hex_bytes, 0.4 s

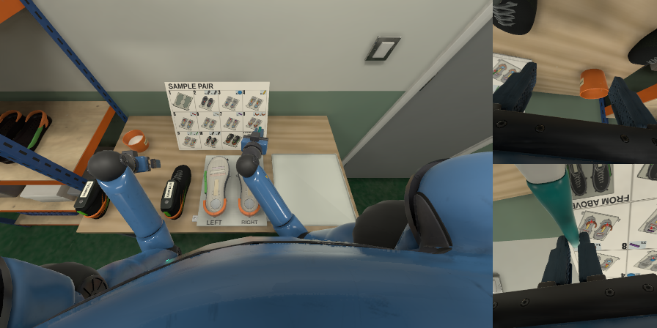R 53 566 477, 22 35 91, -98 7 21, 15. L -382 558 314, -21 85 48, -97 -13 -20, 94. Base. Head -10 60. Camera 702, 0 87 50, 100 0 0

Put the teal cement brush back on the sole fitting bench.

6E150694C9C2AD7901FF1800800800800800800000800800800800800
